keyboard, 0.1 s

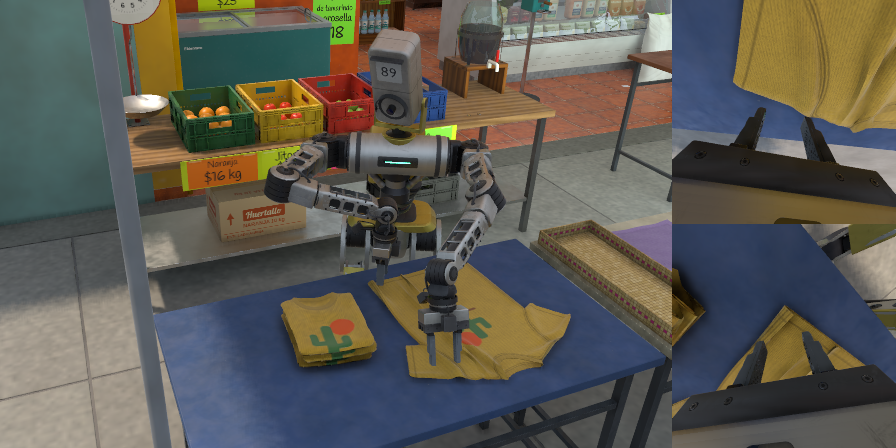R 151 1040 1591, 0 100 0, 24 0 97, 50. L 278 1038 1232, 7 92 -38, 98 1 21, 50. Base. Camera 1091, 1 48 88, 100 -2 0

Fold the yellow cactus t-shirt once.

R> a2 f1 s2 q4 L> a4 f1 s1 e1
